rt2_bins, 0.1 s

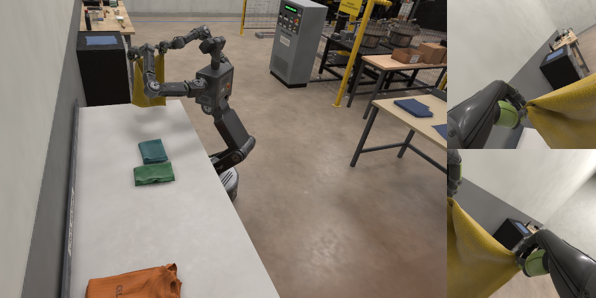R 453 44 1245, 47 -14 -87, 85 -19 49, 0, tips 17 44 122, 22 58 126, 4 56 124, -13 52 122, -27 54 109. L 527 255 1242, 47 -15 -87, -86 16 -49, 1, tips 17 -42 122, 21 -60 126, 4 -56 124, -12 -53 122, -27 -55 109. Base. Camera -918 1856 2001, 33 -75 -58, -89 -45 8

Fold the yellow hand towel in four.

0 130 126 141 128 122 133 255 128 128 128 128 128 128 128 128 128 128 128 128 128 128 128 124 129 141 129 124 132 255 128 128 128 128 128 128 128 128 128 128 128 128 128 128 128 128 128 128
